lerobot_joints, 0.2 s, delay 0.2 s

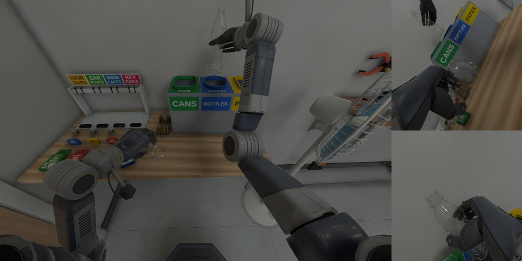R joints -13 85 14 62 -3 -70 62, 742 -83 1205, 59 73 -33, 79 -61 6, 42, tips 15 16 124, 21 72 125, 4 74 125, -12 75 121, -28 70 109. L joints 56 25 -45 139 39 -83 -22, 439 179 915, 58 0 -82, -67 57 -47, 37, tips 15 -21 124, 21 -70 125, 4 -75 126, -12 -74 121, -28 -90 109. Torso joints 424. Base. Head 0 42. Camera 117 1 1292, 74 0 -67, 0 -100 0
{"right_j1.pos": -13.4, "right_j2.pos": 85.4, "right_j3.pos": 14.4, "right_j4.pos": 62.0, "right_j5.pos": -2.9, "right_j6.pos": -70.3, "right_j7.pos": 62.2, "right_grip.pos": 44, "right_thumb_x.pos": 14.9, "right_thumb_y.pos": 15.8, "right_thumb_z.pos": 124.1, "right_index_x.pos": 21.3, "right_index_y.pos": 72.2, "right_index_z.pos": 125.1, "right_middle_x.pos": 4.1, "right_middle_y.pos": 73.7, "right_middle_z.pos": 125.0, "right_ring_x.pos": -12.3, "right_ring_y.pos": 74.7, "right_ring_z.pos": 121.2, "right_little_x.pos": -27.6, "right_little_y.pos": 70.5, "right_little_z.pos": 109.3, "left_j1.pos": 56.3, "left_j2.pos": 24.5, "left_j3.pos": -44.7, "left_j4.pos": 138.6, "left_j5.pos": 39.3, "left_j6.pos": -82.9, "left_j7.pos": -22.0, "left_grip.pos": 38, "left_thumb_x.pos": 15.4, "left_thumb_y.pos": -20.5, "left_thumb_z.pos": 123.9, "left_index_x.pos": 21.1, "left_index_y.pos": -70.3, "left_index_z.pos": 125.3, "left_middle_x.pos": 4.4, "left_middle_y.pos": -74.6, "left_middle_z.pos": 125.6, "left_ring_x.pos": -11.9, "left_ring_y.pos": -73.7, "left_ring_z.pos": 120.9, "left_little_x.pos": -27.7, "left_little_y.pos": -90.2, "left_little_z.pos": 108.9, "t1.pos": 424.0, "forward.pos": 0.0, "left.pos": 0.0, "turn_left.pos": 0.0, "pan.pos": 0.0, "tilt.pos": 42.1}

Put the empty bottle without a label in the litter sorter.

{"right_j1.pos": -14.0, "right_j2.pos": 79.2, "right_j3.pos": 15.1, "right_j4.pos": 66.3, "right_j5.pos": -2.1, "right_j6.pos": -69.0, "right_j7.pos": 61.5, "right_grip.pos": 28, "right_thumb_x.pos": 15.9, "right_thumb_y.pos": 28.8, "right_thumb_z.pos": 123.1, "right_index_x.pos": 21.0, "right_index_y.pos": 65.2, "right_index_z.pos": 123.9, "right_middle_x.pos": 3.8, "right_middle_y.pos": 69.3, "right_middle_z.pos": 124.1, "right_ring_x.pos": -12.2, "right_ring_y.pos": 71.1, "right_ring_z.pos": 120.8, "right_little_x.pos": -27.6, "right_little_y.pos": 70.8, "right_little_z.pos": 109.3, "left_j1.pos": 56.2, "left_j2.pos": 24.5, "left_j3.pos": -44.7, "left_j4.pos": 138.6, "left_j5.pos": 39.3, "left_j6.pos": -82.9, "left_j7.pos": -22.0, "left_grip.pos": 23, "left_thumb_x.pos": 15.4, "left_thumb_y.pos": -26.6, "left_thumb_z.pos": 123.1, "left_index_x.pos": 20.7, "left_index_y.pos": -65.9, "left_index_z.pos": 124.5, "left_middle_x.pos": 4.2, "left_middle_y.pos": -69.4, "left_middle_z.pos": 124.1, "left_ring_x.pos": -12.7, "left_ring_y.pos": -74.4, "left_ring_z.pos": 121.6, "left_little_x.pos": -27.1, "left_little_y.pos": -90.0, "left_little_z.pos": 108.8, "t1.pos": 424.0, "forward.pos": -0.1, "left.pos": -0.1, "turn_left.pos": 0.0, "pan.pos": -0.1, "tilt.pos": 42.0}
